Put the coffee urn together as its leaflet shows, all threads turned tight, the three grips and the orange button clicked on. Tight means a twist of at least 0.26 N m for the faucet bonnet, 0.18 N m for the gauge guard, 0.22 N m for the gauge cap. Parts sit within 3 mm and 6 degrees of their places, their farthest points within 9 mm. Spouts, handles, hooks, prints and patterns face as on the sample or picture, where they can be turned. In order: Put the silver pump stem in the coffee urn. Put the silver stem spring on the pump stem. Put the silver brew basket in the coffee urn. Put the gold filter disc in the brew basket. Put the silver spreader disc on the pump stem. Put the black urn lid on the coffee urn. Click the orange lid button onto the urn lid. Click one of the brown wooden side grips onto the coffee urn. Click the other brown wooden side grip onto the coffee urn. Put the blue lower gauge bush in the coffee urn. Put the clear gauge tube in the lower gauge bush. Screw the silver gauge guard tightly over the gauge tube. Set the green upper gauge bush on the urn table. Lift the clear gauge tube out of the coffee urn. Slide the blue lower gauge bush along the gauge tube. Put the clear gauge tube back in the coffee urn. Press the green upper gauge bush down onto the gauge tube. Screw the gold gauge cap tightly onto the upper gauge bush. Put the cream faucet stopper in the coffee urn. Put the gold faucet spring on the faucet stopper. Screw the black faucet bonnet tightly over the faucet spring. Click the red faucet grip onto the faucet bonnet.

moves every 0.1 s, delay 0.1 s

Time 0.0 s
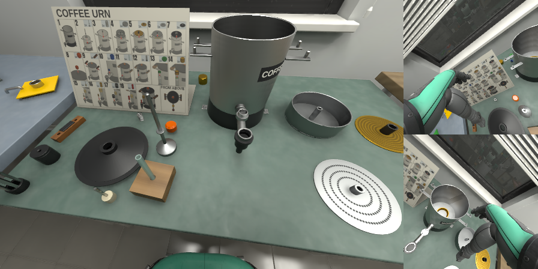C551 R548499318500600501503499600096t515488623i521606624m504606625r487607622l472604602e608496253 L453493324500600501497501400096t515512623i521394624m504394625r487393622l472396602e395493258 E502530

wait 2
Li501500500r500511501l500502501
Li502500500m501500500r500542494l502524507
Li502500500m502500500r502563467l506554496
Lr503549448l507560468
Lr502521458l504537455
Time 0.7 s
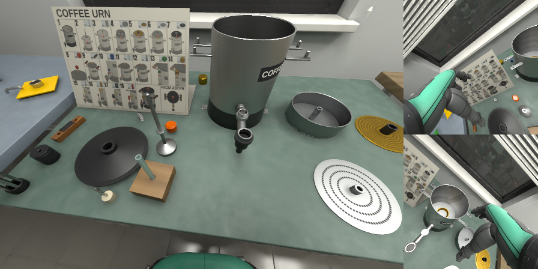C551 R548499318500600501503499600096t515488623i521606624m504606625r487607622l472604602e608496253 L453493324500600501497501400096t515512623i523395624m505394625r489451601l476440605e395493258 E502530

Ll501510466
Ll500500487
Lr500500498l500498495
Lr500500498l500499497
Ri501500500r500489501l500498501 Lr500500498
Ri502500500m501500500r500458494l502476507 Lr500500498l501500499
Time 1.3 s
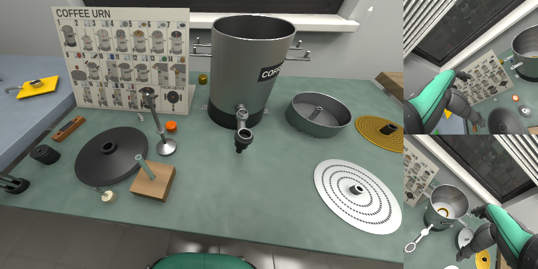C551 R548499318500600501503499600096t515488623i521606624m504606625r487607622l472604602e608496253 L453493324500600501497501400096t515512623i523394624m506394625r490461569l478461561e395493258 E502530

Rm502500500r502437467l506446496
Rm502500500r503451448l507440468
Ri501500500r502479458l505464455 Lr500499499
Rl501490466
Rl500501485
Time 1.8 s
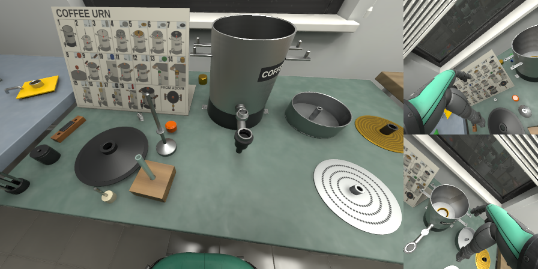C551 R548499318500600501503499600096t515488623i523605624m506606625r490539574l479538576e608496253 L453493324500600501497501400096t515512623i523394624m506394625r490460567l479461560e395493258 E502530

Rr500500498
R500495498r500500498l500501497e499502504 L500495498e501504507
R500486497501500500500r500500498e497501510 L500486497501500500500e505506516
R499476496r500500498e495496512 L501477496e509504521
R499473497e494490510 L501474497e513498520
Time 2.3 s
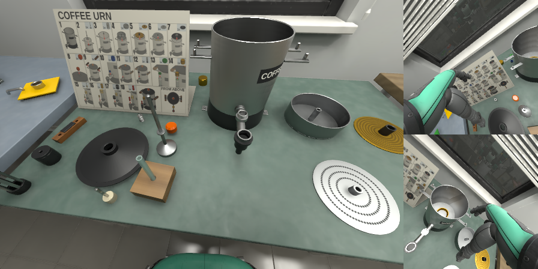C551 R548498318500600501503499600096t515488623i524605624m506606625r490539568l478539560e608498255 L452493325500600501498501400096t515512623i523394624m506394625r490460566l479461560e396497262 E502530

R500475499r500501499l501500500e494486506 L500477499e514496517
R500483502r500501499e495488504 L500484502499500501500e514499514
R501494504499500500500e496496505 L500494504498500501500e513504513
R500502505e497504506 L501502505e508507509
hold
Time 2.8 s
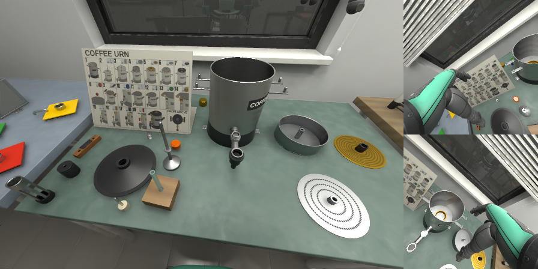C546 R548504326500600502503498600096t515488623i524605624m506606625r490540567l479539560e605509267 L453498333500600502498502400096t515512623i523394624m506394625r490460566l479461560e403513278 E502530

R500500501 L500500501
R500497498
hold
B499499500
B497493502
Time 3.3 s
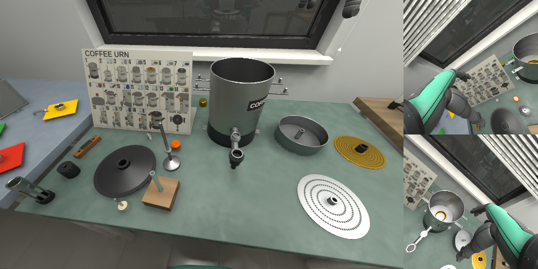C546 R548505326500600501503499600096t515488623i524605624m506606625r490540567l479539560e605510267 L453499333500600501498501400096t515512623i523394624m506394625r490460566l479461560e403513279 E502530

B492482504
B486469507
B482460509
B481458510
B483462508
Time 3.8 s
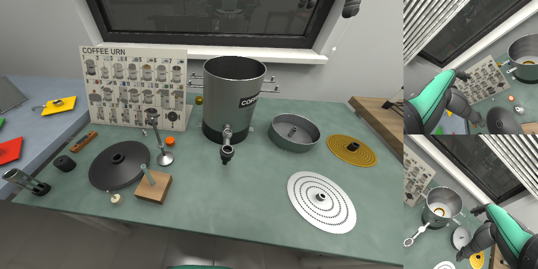C546 R548505326500600501503499600096t515488623i524605624m506606625r490540567l479539560e605510267 L453499333500600501498501400096t515512623i523394624m506394625r490460566l479461560e404513279 E502530

B487472506
B494486504
hold
hold
hold
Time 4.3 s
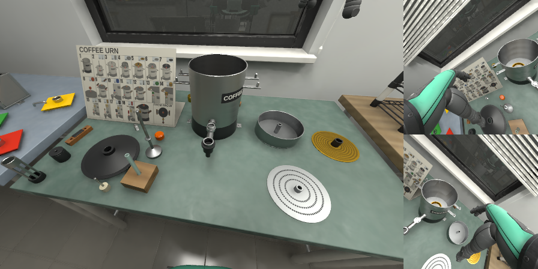C546 R548505326499600501503499600096t515488623i524605624m506606625r490540567l479539560e604510268 L453499333499600501498501400096t515512623i523394624m506394625r490460566l479461560e403513279 E502530

hold
hold
hold
hold
hold
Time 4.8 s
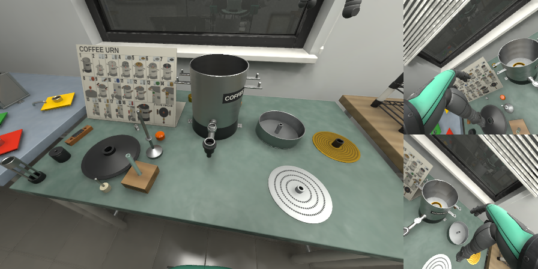C546 R548505326499600501503499600096t515488623i524605624m506606625r490540567l479539560e605510267 L453499333500600501498501400096t515512623i523394624m506394625r490460566l479461560e403513279 E502530

hold
hold
R505511503t500504501i500493501m500496500e508501492 L501512498501499497500t500496501i500507501m500504500e488505493
R510524507t500509501i500488501m500491500e514507488 L501526497501498493500t500491501i500512501m500509500e476509484
R516537510500501500500t500511501i500486500m500488500e518516486 L501541496501496488500t500489501i501514500m500512500e468519478
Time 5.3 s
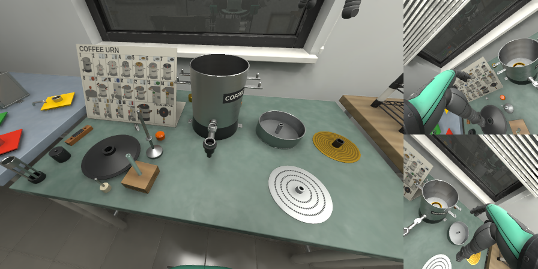C546 R548506327500600501503499600096t515489623i524603625m506605625r490540567l479539560e606510266 L453500333501600501498501400096t515511623i523397625m506395625r490460566l479461560e402514278 E502530

R518543512501501500500t500513500i500489500m500488500 L502547496502496485500t500487500i501512500m500512500e466529475
R520548513501501500500t500512500i500488500m500488500 L502553496502496483500t500488500i500512500m500512500
R521548514501501500500t500512500i500487500m500488500 L501553496503495483500t500488500i500513500m500512500
R521547513t500513500i500488500m500488500 L500553496503495482500t500487500i500512500m500512500
R520547513501501500500t500512500i500489500m500488500 L500553495503495482500t500488500i500512500m500512500
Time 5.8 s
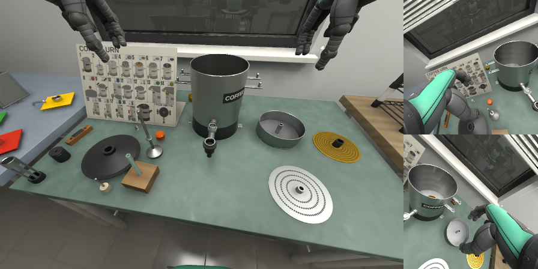C546 R558528333500600502504498600061t515508624i524581625m506586625r490540567l479539560e615520259 L455524331525597506505504400060t515492624i524419625m506414625r490460566l479461560e386528265 E502530

R520548513501502500500t500510500i500495500m500488500 L500553496503495483500t500490500i500511500m500512500
R520548514t500507500i500496500m500495500 L500551497504495484500t500491500i500505500m500512500
R520547514t500502500m500496500 L499542498503496487500t500491500i500504500m500505500
R519545513501501499500t500499500i500499500m500499500 L499531498502498490500t500497500m500504500
R516537510t500505499i500496499m500495499r500500499l500500499 L499516499501499495500t500497500
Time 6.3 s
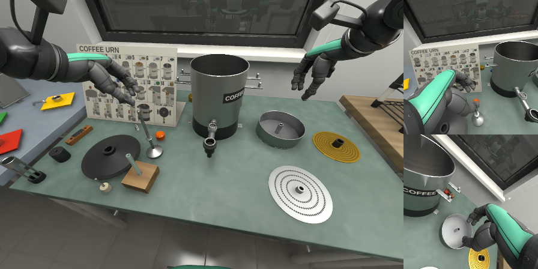C546 R568552341500600503506497600034t515522624i524570625m506572625r490540567l479539560e620530253 L456549329550585513515507401028t515476624i524433625m506432625r490460566l479461560e375535243 E502530

R512528507t500502500i500499500m500499500l500499500 L500506499501499498500t500495499i499503499m500504499r500500499l500500499
R507514504t500504500i500498500m500498500 Lt500498500i499500500m500501500
Rt500499500i500502500m500502500l500500501 Li500499500
R500499500m500501500 L499499500
Ll500500501
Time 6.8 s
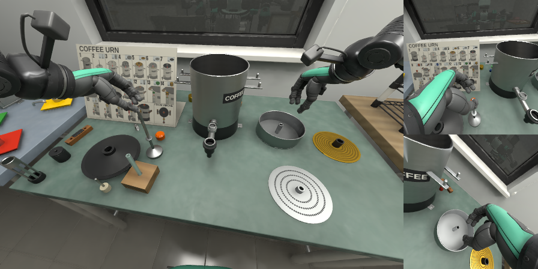C546 R573564344500600503507497600029t515525624i524568625m506569625r490540566l479539560e621533250 L456553329554583515516507402022t515472624i523435625m506435625r490460566l479461559e374535239 E502530

hold
hold
L501502499t500497500i500502500m500503500
L502506497i500501500m500501500
L502512497t500493498i500503499m500503498r500500499l501500498
L501516499t500496500i500504500m501504500r500500501l501500500
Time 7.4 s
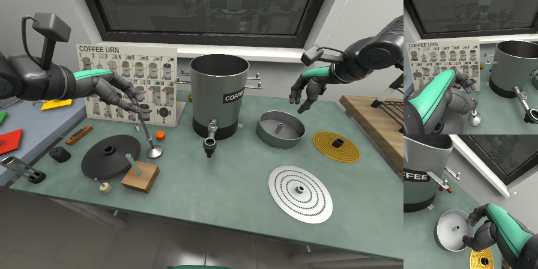C546 R573564344500600504507496600032t515523624i524570625m506570625r490540566l479539560e621533250 L457554329554583515516507402019t515470624i524435625m506436625r490460566l478461560e374535239 E502530

L500517500t500497500r500500501
L499515500i500503501m500503501l500500501
L500509499t500497500i500504500m500505500
Lt500497500i500505500m500505500
Lt500496500i500506500m500505500
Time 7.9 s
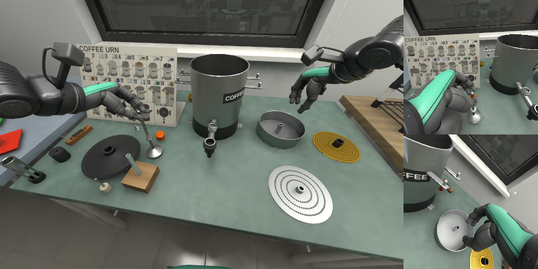C546 R573564344500600504507496600032t515523624i524570625m506570625r490540566l479539560e621533250 L457562328554583515516507402009t515465624i524440626m506442625r490460566l479461560e373536238 E502530

Lt499500500i500505500m500501500
Lt500501500i500506500
Lt500496499i500501499m500503498r500500499l500500499
Lt501491497i499502498m499505497r500500497l500500498
L500500500t501490497m499505498l501500497
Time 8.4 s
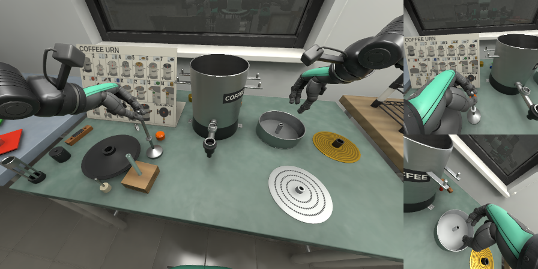C546 R573564344500600504507496600032t515523624i524570625m506570625r490540566l479539560e621533250 L457562328554583515516507402004t515465624i524448626m507444626r490460566l479461560e373536238 E502530

Lt500493498r500500497
Lr500500497l501499497
Lr500500497
L500499500r500500497l500500498
L500497500r500500497l500500498
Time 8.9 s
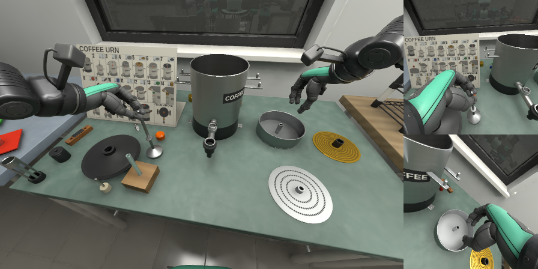C546 R573564344500600504507496600032t515523624i524570625m506570625r490540566l479539560e621533250 L457562328554583515516507402001t516463624i523448624m506445625r490460561l479460555e373536238 E502530

L500493500500501501500t500493498l500500498
L501488501r500499498l500499498
L503482502500500501500
L505476502500500501500t499493498m500505498r500499499l500499499
L506468504t499492497r500499499l500499499
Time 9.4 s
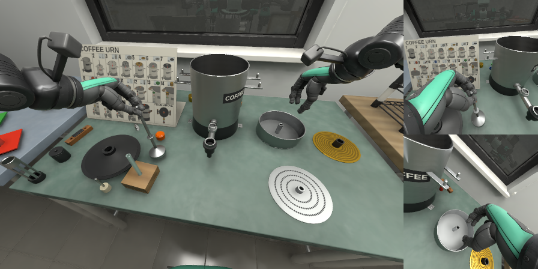C546 R573564344501600504507496600032t515523624i524570625m506570625r490540566l479539560e621533250 L457558329553583515515507401001t516462624i523448624m506445625r490459558l479459552e374536240 E502530

L508462505500500501500m500506497l500499499
L510456507500500502500t499491497r499499499
L513452508r499499499
L515449510499500502500e520492541
L517448511499500502500
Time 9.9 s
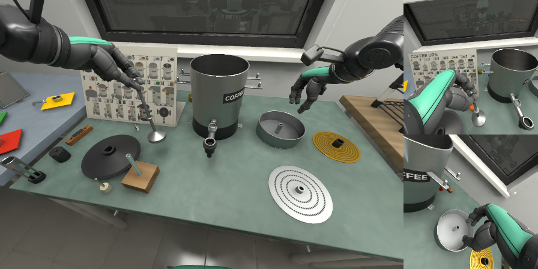C546 R573564344501600504507496600032t515523624i524570625m506570625r490540566l479539560e621533250 L461538332551585515515508402001t515462624i523448624m506445625r490458556l478458551e379537253 E502530

L519447513500500502500
L521449514500500502500
L524451515500500503500
L526453516500500503500
L529457518501500503500e540466527
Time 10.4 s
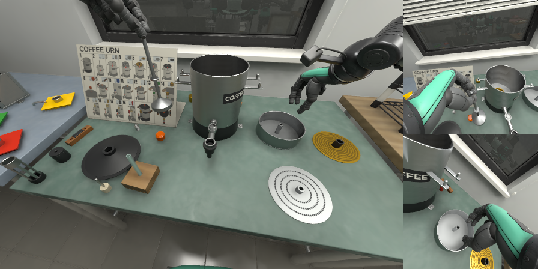C546 R573564344501600504507496600032t515523624i524570625m506570625r490540566l479539560e621533250 L471513339548587514515507401001t515462624i523448624m506445625r490458556l478458551e394528274 E502530

L532461520501500503500
L534468522501500503500
L537475524500500503500
L538485526501499503500
L539495526501499503500
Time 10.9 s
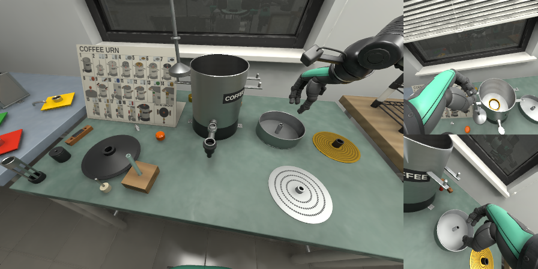C546 R573564344501600504507496600032t515523624i524570625m506570625r490540566l479539560e621533250 L487495349543589513514508401000t515462624i523448624m506445625r490458556l478458551e416512286 E502530

L538506526
L536515525501499501500
L531525523
L526533520e516511507
L520539516e506516506
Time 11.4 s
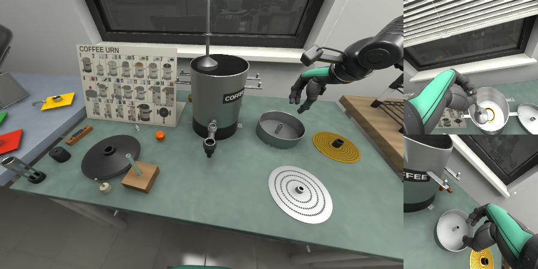C546 R573564344501600504507496600032t515523624i524570625m506570625r490540566l479539560e621533250 L505499362539591514515509401000t516461624i523448624m506445625r490458556l478458551e434508290 E502530

L515541512
L511542508
L507542505
L503540503t498492497i500500501m500507496r500499499
L501537501
